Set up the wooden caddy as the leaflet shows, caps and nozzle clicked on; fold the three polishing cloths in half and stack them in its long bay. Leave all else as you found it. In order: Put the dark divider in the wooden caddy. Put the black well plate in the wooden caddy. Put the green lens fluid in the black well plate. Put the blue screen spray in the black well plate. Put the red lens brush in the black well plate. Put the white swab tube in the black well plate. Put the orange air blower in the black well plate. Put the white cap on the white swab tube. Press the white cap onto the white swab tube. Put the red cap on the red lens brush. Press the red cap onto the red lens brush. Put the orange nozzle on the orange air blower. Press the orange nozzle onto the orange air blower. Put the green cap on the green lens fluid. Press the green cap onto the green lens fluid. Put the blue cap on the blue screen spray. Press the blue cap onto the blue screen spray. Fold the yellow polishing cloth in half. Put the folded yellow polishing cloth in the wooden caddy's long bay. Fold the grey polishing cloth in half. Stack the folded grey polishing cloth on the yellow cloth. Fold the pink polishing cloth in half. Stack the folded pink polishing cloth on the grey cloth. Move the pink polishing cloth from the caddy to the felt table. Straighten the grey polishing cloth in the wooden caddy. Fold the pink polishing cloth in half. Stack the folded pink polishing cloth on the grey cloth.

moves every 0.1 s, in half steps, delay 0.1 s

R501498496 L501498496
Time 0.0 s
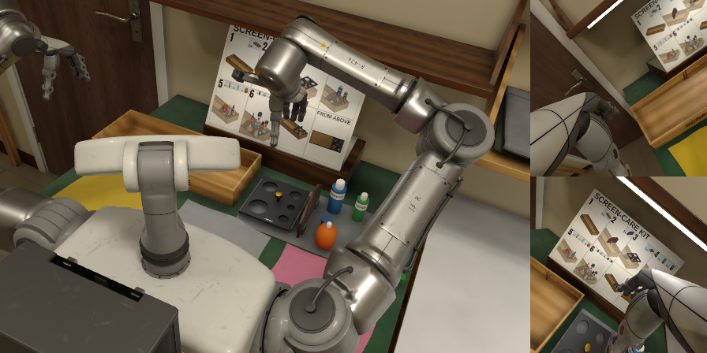C541 R524641460500600500539500592104t509490633i525612635m507613635r489613631e592601400 L390642490500600500461500408104t509510633i525388635m507387635r489387631e337645413

E490499
E466498
E432496
E400494
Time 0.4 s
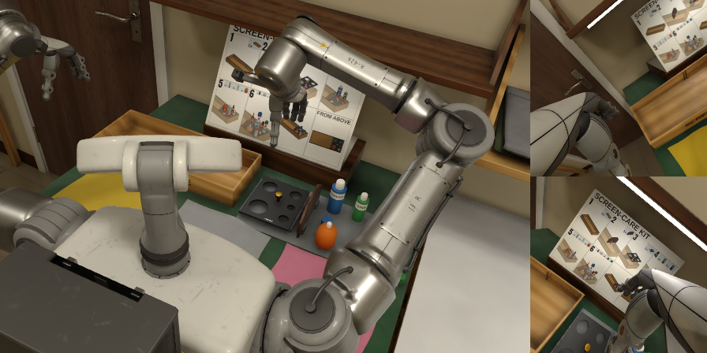C541 R524641460500600500539500592104t509490633i525612635m507613635r489613631e592601400 L390642490500600500461500408104t509510633i525388635m507387635r489387631e337646413

R502498498 E381493
E379493
E397494
E429496
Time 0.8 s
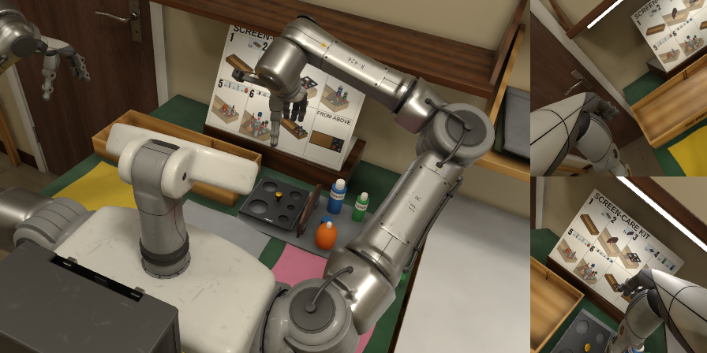C541 R524641460500600500539500592104t509490633i525612635m507613635r489613631e592601400 L390642490500600500461500408104t509510633i525388635m507387635r489387631e337646413

hold
hold
hold
hold
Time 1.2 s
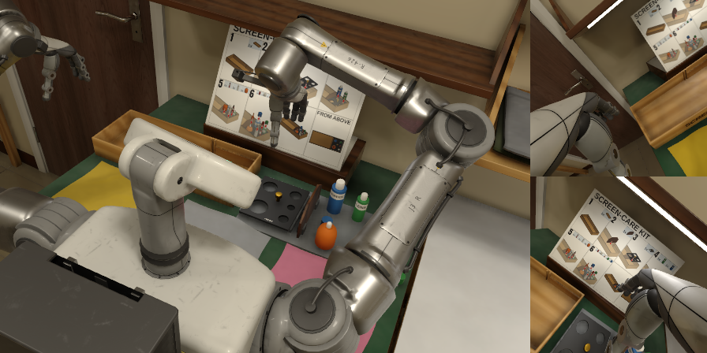C541 R524641460500600500539500592104t509490633i525612635m507613635r489613631e592601400 L390642490500600500461500408104t509510633i525388635m507387635r489387631e337646413

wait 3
E510512
E528537
E548564
E558577
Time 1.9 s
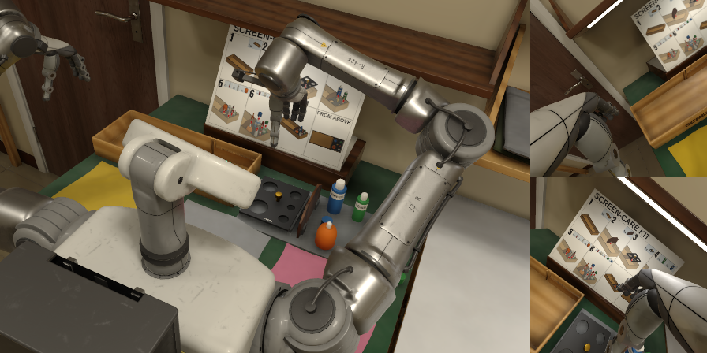C541 R524641460500600500539500592104t509490633i525612635m507613635r489613631e592601400 L390642490500600500461500408104t509510633i525388635m507387635r489387631e337646413

E550567
hold
hold
hold
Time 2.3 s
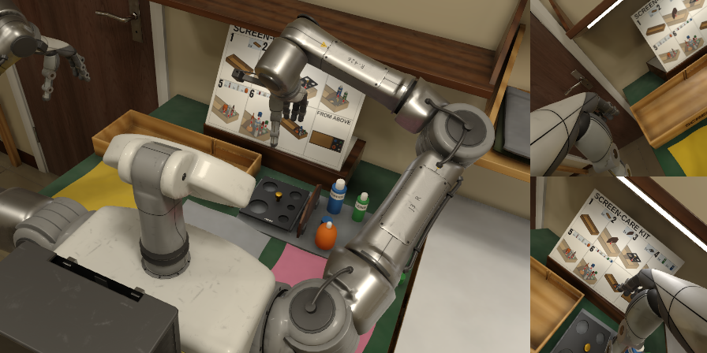C541 R524641460500600500539500592104t509490633i525612635m507613635r489613631e592601400 L390642490500600500461500408104t509510633i525388635m507387635r489387631e337646413

hold
hold
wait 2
E495498
E478493
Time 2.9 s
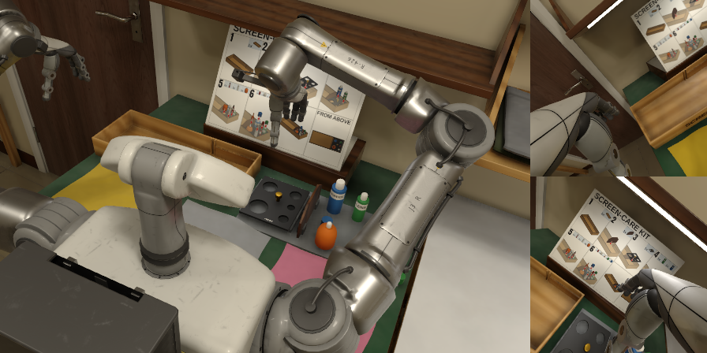C541 R524641460500600500539500592104t509490633i525612635m507613635r489613631e592601400 L390642490500600500461500408104t509510633i525388635m507387635r489387631e337646413

E450484
E418474
E387464
E363456
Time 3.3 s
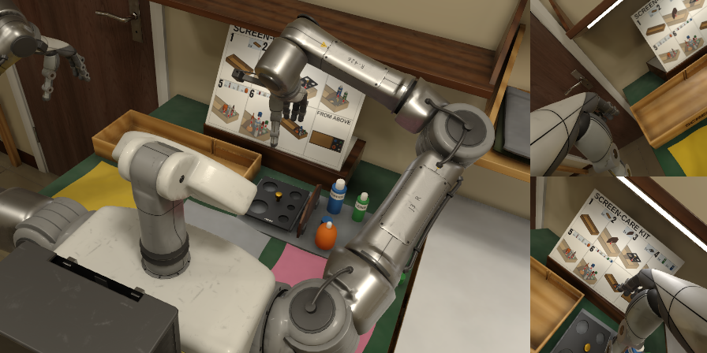C541 R524641460500600500539500592104t509490633i525612635m507613635r489613631e592601400 L390642490500600500461500408104t509510633i525388635m507387635r489387631e337646413

E346451
E338449
E340449
E351453
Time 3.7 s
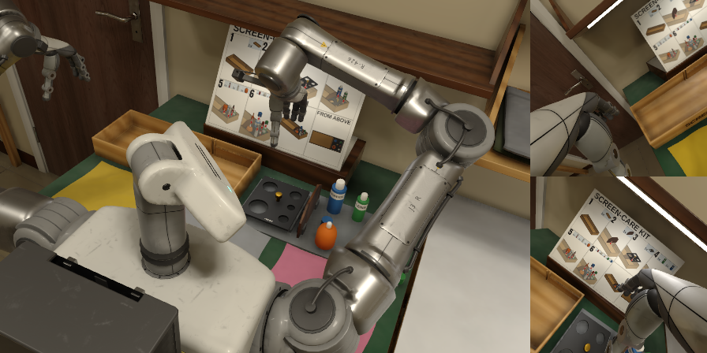C541 R524641460500600500539500592104t509490633i525612635m507613635r489613631e592601400 L390642490500600500461500408104t509510633i525388635m507387635r489387631e337646413

E371459
E398468
E432478
hold
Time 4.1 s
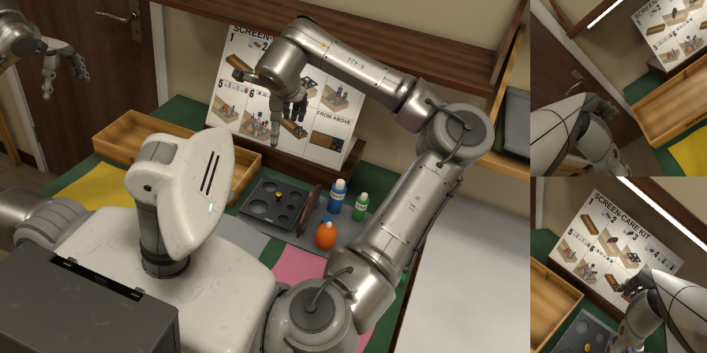C541 R524641460500600500539500592104t509490633i525612635m507613635r489613631e592601400 L390642490500600500461500408104t509510633i525388635m507387635r489387631e337646413

hold
hold
hold
hold
hold
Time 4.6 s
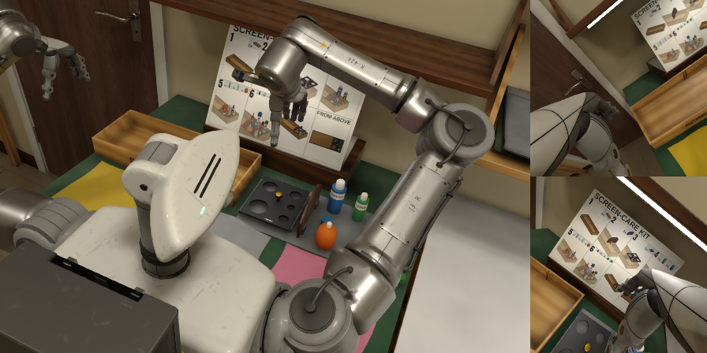C541 R524641460500600500539500592104t509490633i525612635m507613635r489613631e592601400 L390642490500600500461500408104t509510633i525388635m507387635r489387631e337646413

hold
E508497
E530488
E562474
E596460
E623448
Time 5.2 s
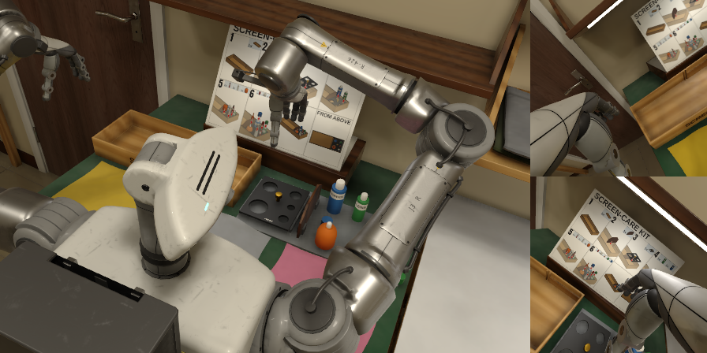C541 R524641460500600500539500592104t509490633i525612635m507613635r489613631e592601400 L390642490500600500461500408104t509510633i525388635m507387635r489387631e337646413

E637443
E637443
E621450
E592462
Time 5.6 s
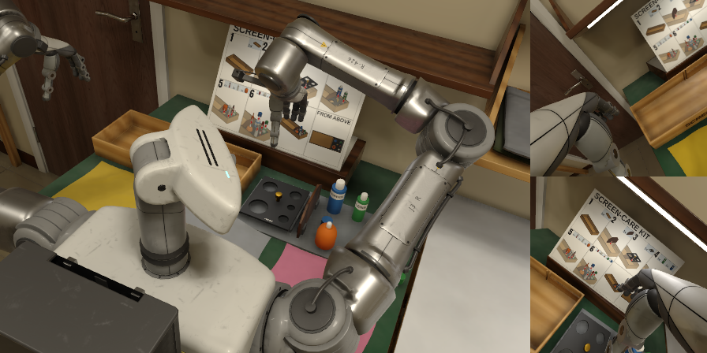C541 R524641460500600500539500592104t509490633i525612635m507613635r489613631e592601400 L390642490500600500461500408104t509510633i525388635m507387635r489387631e337646413

E555477
hold
hold
hold
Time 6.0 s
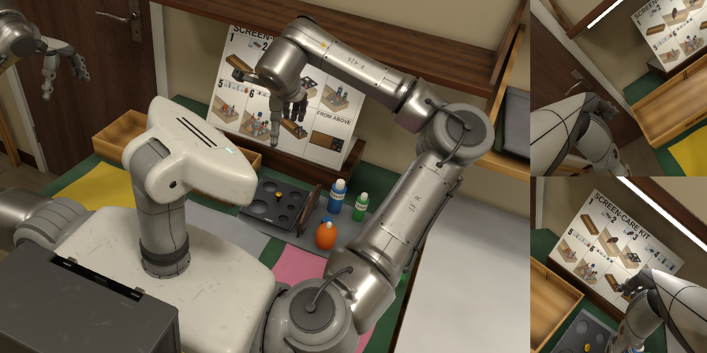C541 R524641460500600500539500592104t509490633i525612635m507613635r489613631e592601400 L390642490500600500461500408104t509510633i525388635m507387635r489387631e337646413

hold
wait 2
E503503
E520521
E548550
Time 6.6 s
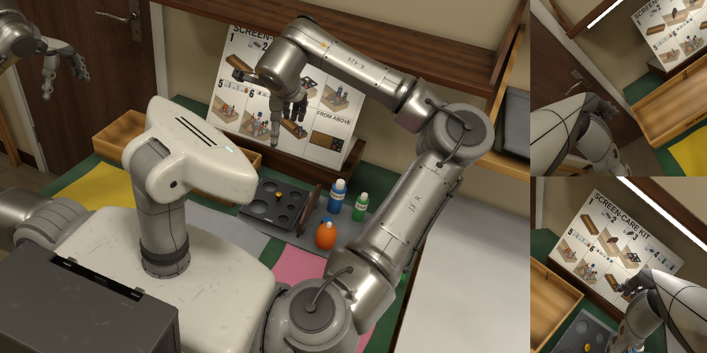C541 R524641460500600500539500592104t509490633i525612635m507613635r489613631e592601400 L390642490500600500461500408104t509510633i525388635m507387635r489387631e337646413

E574577
E584587
E572575
hold
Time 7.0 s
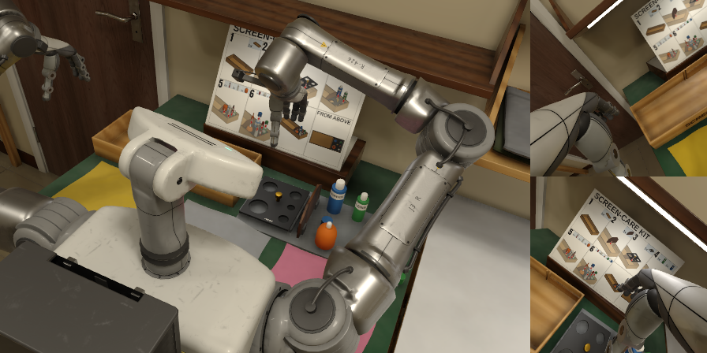C541 R524641460500600500539500592104t509490633i525612635m507613635r489613631e592601400 L390642490500600500461500408104t509510633i525388635m507387635r489387631e337646413

hold
hold
hold
hold
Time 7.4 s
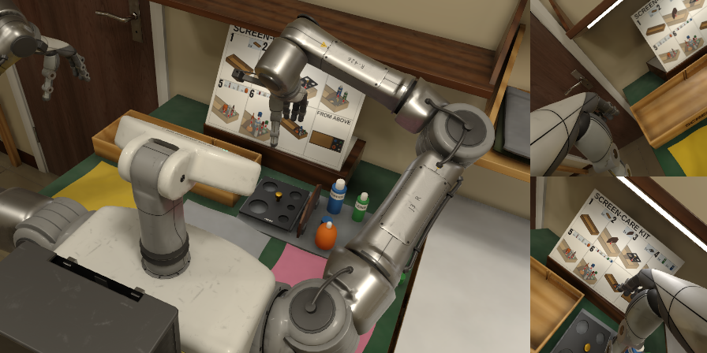C541 R524641460500600500539500592104t509490633i525612635m507613635r489613631e592601400 L390642490500600500461500408104t509510633i525388635m507387635r489387631e337646413

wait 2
B498501500
B488503500
B473507500
B459511500
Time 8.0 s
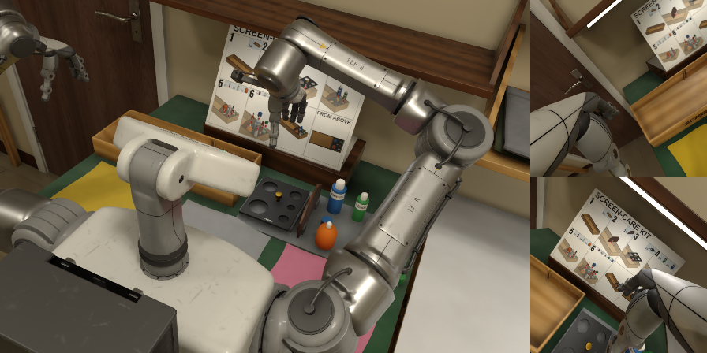C541 R521642457500600499539501592104t509490633i525612635m507613635r489613631e589601396 L388643487500600499461499408104t509510633i525388635m507387635r489387631e334646408

B449513500
B444514500
B445514500
B452513500
